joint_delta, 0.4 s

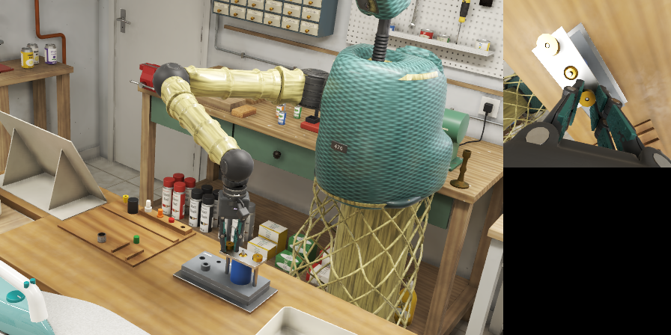R joints 96 27 77 103 -87 -79 -153, 704 15 143, 0 0 -100, 74 -67 0, 23. Torso joints 693. Camera 1878 1053 1042, -70 -59 -39, -67 74 9

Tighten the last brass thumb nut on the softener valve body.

R506498492499506506968491
